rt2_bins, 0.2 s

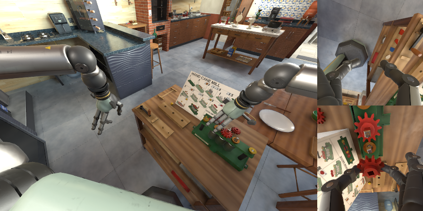R 546 -233 208, 15 16 -97, -79 62 -2, 42, tips 0 -30 144, 23 79 145, 0 30 146, -23 87 142. L 417 318 235, 1 -1 -100, 94 -35 2, 41, tips 0 31 144, 23 -102 129, 0 -29 146, -23 -102 129. Base. Camera 134 19 676, 68 15 -72, 22 -98 0

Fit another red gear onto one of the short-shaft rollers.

0 123 121 116 127 131 125 200 128 128 128 128 128 128 128 128 128 128 128 128 128 128 128 128 128 128 171 128 128 128 128 128 128 128 128 128 128 128 128 128 128 128
